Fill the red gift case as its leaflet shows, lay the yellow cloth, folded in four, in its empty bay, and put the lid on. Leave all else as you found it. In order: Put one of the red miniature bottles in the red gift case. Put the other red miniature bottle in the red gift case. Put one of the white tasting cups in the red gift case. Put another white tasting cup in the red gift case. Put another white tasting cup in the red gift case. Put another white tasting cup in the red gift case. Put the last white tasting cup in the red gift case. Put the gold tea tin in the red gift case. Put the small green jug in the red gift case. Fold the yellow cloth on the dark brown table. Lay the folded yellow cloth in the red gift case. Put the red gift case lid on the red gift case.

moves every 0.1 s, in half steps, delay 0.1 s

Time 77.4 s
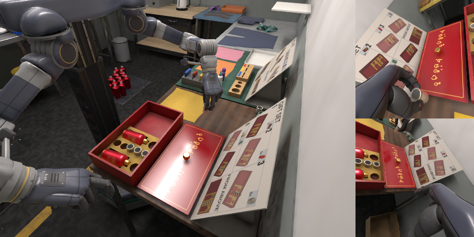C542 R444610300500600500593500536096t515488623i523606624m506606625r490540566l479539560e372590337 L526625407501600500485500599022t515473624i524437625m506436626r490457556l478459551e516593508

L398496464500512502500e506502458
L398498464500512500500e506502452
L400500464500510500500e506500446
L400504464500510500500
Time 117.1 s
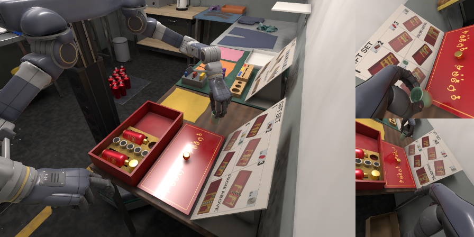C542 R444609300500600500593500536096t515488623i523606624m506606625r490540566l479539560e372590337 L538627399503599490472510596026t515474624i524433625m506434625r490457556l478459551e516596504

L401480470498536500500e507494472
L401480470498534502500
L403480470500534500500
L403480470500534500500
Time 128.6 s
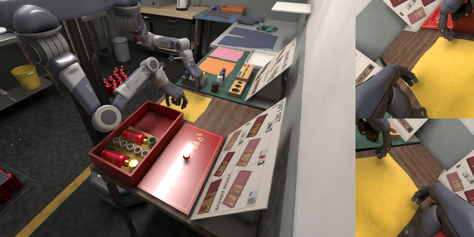C542 R498648438500600500598500480057t515511624i524582625m506583625r490540566l479538560e432617377 L523648480500600500434500575057t515489624i524418625m506417625r490460566l479461559e452607556

R498540498 L498540504
R498532500 L498532502e494502500
R496524500 L498522502e502494506
R498512500 L498512500e504494504
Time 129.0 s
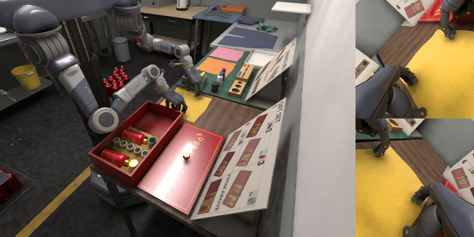C542 R498656438500600500598500479057t515511624i524582625m506583625r490540566l479538560e430619378 L523656481500600500434500575057t515489624i524418625m506417625r490460566l479461559e451607555

Le502498500
hold
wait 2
R498502498 L498502498m500499500
R498504498 L498504498
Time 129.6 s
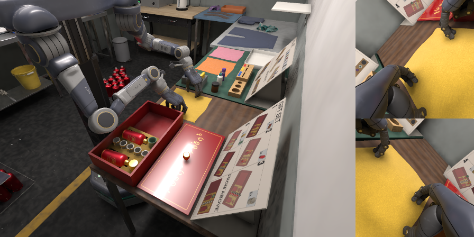C542 R498656438500600500598500479057t515511624i524582625m506583625r490540566l479538560e429619378 L523656481500600500434500575057t515489624i524418625m506418625r490460566l479461559e451607555

R496506498 L496504500
L496506500
R498508500
L498508500502500500500m501499501
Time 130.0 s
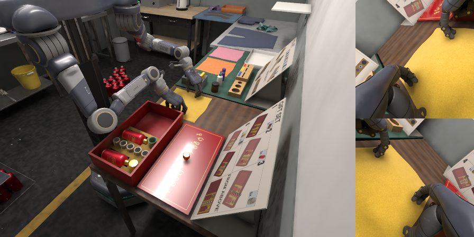C542 R498656438500600500598500479057t515511624i524582625m506583625r490540566l479538560e429619378 L523657481500600500434500575057t515489624i524418625m506417625r490460566l479461559e451607555

Lt501500501
Rt500504500i500496500m500496500 Lt500495501i500504501m500503501
R496510498t500505500i500495500m500495500 Li500505500m500505500
Ri500495500 L498508500t500495500i500505500m500505500
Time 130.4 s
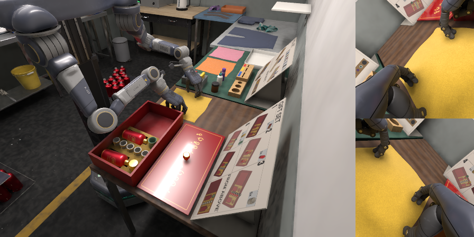C542 R498656438500600500598500479054t515511624i524580625m506580625r490540566l479538560e429619378 L523656481500600500434500575054t514489625i524420626m506420625r490460566l479461559e451607555

Rt500505500i500495500m500496500 Li500505500m500505500
Rt500505500i500495500m500496500 Li500505500m500505500
Rt500505500i500495500m500496500 Lt501495500i500505500m500505500
Rt501500500i500495500m500496500 Lt501495500i499505500m500505500
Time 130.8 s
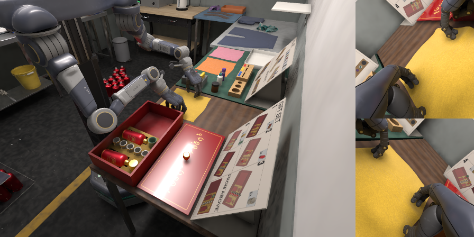C542 R498656438500600500598500479049t515513624i524577625m506576625r490540566l479538560e429619378 L523656481500600500434500575047t514487625i524424625m506426625r490460566l479461559e451607555

Rt500499500i500495500m500496500 Li499505500m500505500
Ri499495500m500496500 Lt501495500i499506500m500505500
Ri499494500m500496500 Lt501495500m500505500
Rm500496500 Lt501494500i500506500m500505500
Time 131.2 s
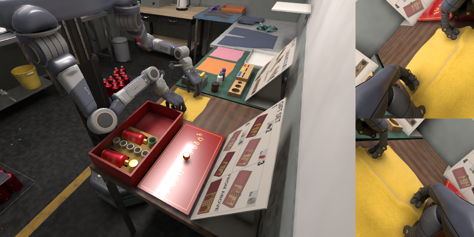C542 R498656438501600500598499479046t515512624i524574626m506571625r490540566l479538560e429619378 L523656481500600500434500575040t514484625i524427626m506432625r490460566l479461559e451607555

Ri499494499m500496500 Lt501494500i500507500m500505500
Rt500501500i499493499m500496500 Lt501494500i499507500m500505500
R496508498m500496500 Lt500494500i499508499m500505500
R496508498m500496500 Lt500494500i499504499m500505500
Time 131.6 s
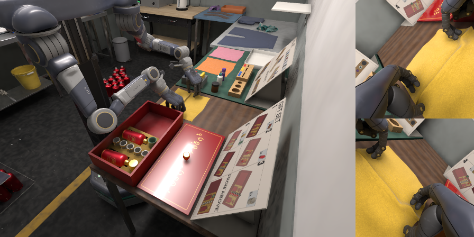C542 R498656438500600501598500479042t515512624i524571625m506567625r490540566l479538560e429619378 L523656480500600499434501575031t515480625i525430626m506437625r490460566l479461559e451607555

Ri500495500m500496500 Lt500494500m500505500
Rm500496500 Lt501493499m500505500
R496510498i500495500m500496500 Lt500493500m500505500
Ri499495500m500496500 L500508502t500493500m500505500
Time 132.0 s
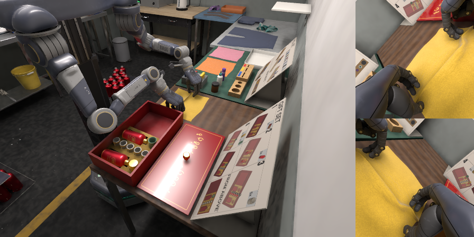C542 R498656438500600500598500479037t515512624i524567625m506562625r490540566l479538560e429619378 L522656481500600500434500575022t515475625i524433625m506444625r490460566l479461559e451607555

Ri499495500m500496500 Lt500494500m500505500
Ri499495500m500496500 Lt500492499m500505500
Ri500494500m500496500 Lt500492499m500506500
Ri500494500m500495500 Lt500493500
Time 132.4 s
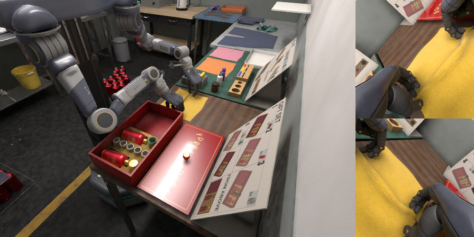C542 R498656438501600500598499479032t515512624i524562626m506557625r490540566l479538560e429619378 L523656481500600500434500575012t515469625i524434625m507450625r490460566l479461559e451607555

Ri500498499m500495500 Lt500494500
R494510500m500495500 L498510502t500493500
Rm500495500 Lt501494499i500502500m499503499
Rm500495500 L500510502t502485495i499507498m499507496r500500498l500500498
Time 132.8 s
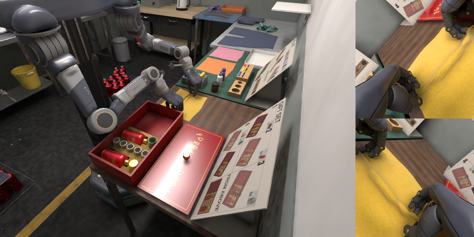C542 R498656438500600500598500479027t515514624i524560625m506550625r490540566l479538560e429619378 L522656481500600500434500575008t514466626i524434625m507452626r490460566l479461559e451607555

Rt501505500i500501500m500501500 Lt503477491i499511497m498511494r500500497
Rt501514499i499497499m499498498r500501499l500501499 L500508502t503474490i499510497m498512493l501500497
Rt502523496i499492498m499494496r500500497l501500498 L498508500t502475490r500500497
Rt502527494i498489497m499490495l501500497 Lr500500497l501499497
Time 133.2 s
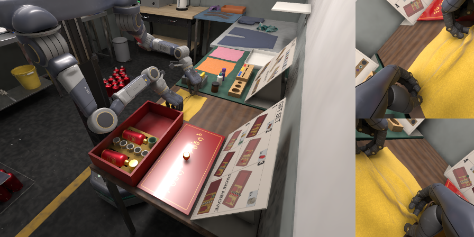C542 R497657438499600500598501479013t515524623i523557624m506547623r490540565l479539558e429619378 L523656481500600500434500575001t516464625i523444623m508452626r491460563l479461556e451607555

Rt502520495i499491497m499491496r500500497l501500497
Rt501512497i499494499m499493498r500500497 Lr499500497l500500498
Rt500511497i499495499m499493498r500500497l500500498 Ll500500498
Rt499513496i499494499r500500497l500500498 Lr500499497l500500498
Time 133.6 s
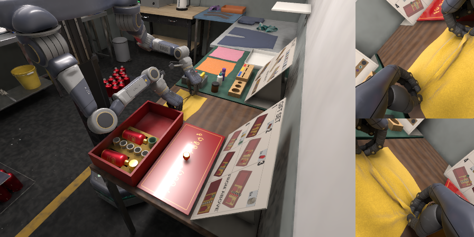C542 R498657438500600500598500479000t518534622i522550622m506543622r490540561l479539556e429619378 L523656481500600500434500575000t517462624i523444623m507452625r490460559l479460554e451607555

Rt499515496i499493499l500501498 Lr500499498l500499498
Ri499493498r500501497l500501498
R496496500t500516495i498493498l500501498 L498498502r500499499l500499499e504492506
R498478500t500517494i498492497m499494496 L498480502l500499499e517474519
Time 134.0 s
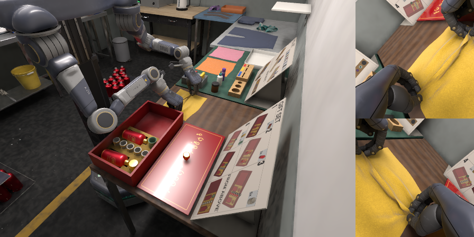C542 R498657438500600500598500479000t518535623i523548624m505542623r490540558l479540553e429619378 L523656481500600500434500575000t518462624i523444623m507452625r490459557l479459552e451607555

R500462500r499501499l500501499 L500464500r500499499e521466521
R496456500i498491496l500501499 L498458500r499499499e515474515
R496466500r500501499l500501499 L496468500r499499499e508486508
R496484500r500501499 L496484500i499504499e504494502
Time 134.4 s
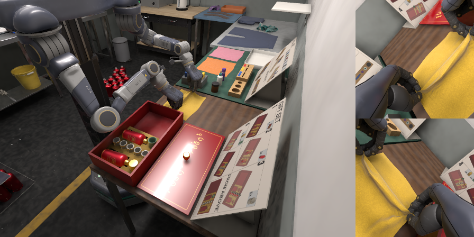C542 R498649438500600500598500479000t518535623i522548624m506543623r490541557l478541551e432617378 L523649481500600500434500575000t520458623i523442623m507454625r490458556l478459551e454601559

Rr500502499 Lr500499500e502498500
hold
hold
hold
R494476500 L494476502500498500500
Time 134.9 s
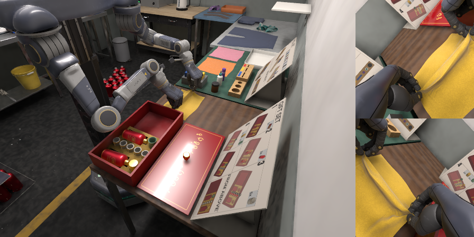C542 R498648438500600500598500479000t518535623i522548624m506543623r490543556l478542551e432617378 L523649481500600500434500575000t520457623i523442624m507454625r490457556l478459551e455601559

R490452504 L488452505
R488440507500498500500 L486440509500498500500
R488438507 L486438509
R488436505500498500500e530474503 L484438507500498500500
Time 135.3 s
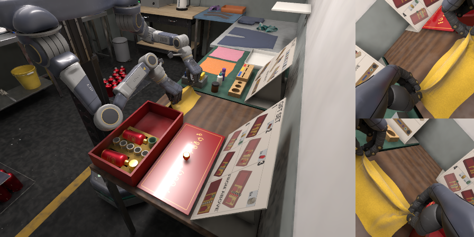C542 R496638439500600500598500480000t518535623i522548624m506543623r490543556l478542551e437614379 L521638483500600500432500574000t520457623i523442624m507454625r490457556l478459551e454597562

R490440504500498500500e530474501 L488442505
R506456494502498504500 L504456498502498504500
R525478485504498508500 L523476487504498508500
R541508476506500510500 L539504478506500510500
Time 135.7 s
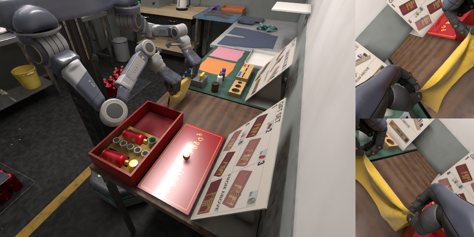C542 R496627439498600501598502481000t518535623i522548624m506543623r490543556l478542551e442609379 L521627483498600501431498573000t520457623i523442624m507454625r490457556l478459551e461592563

R547530472506500510500 L547528472507500512500e575490475
R547540470506500510500 L547538472504500510500e567496469
R545542472506500510500 L545540472504500508500e559502467
R543542472506500508500 L545542474506500508500
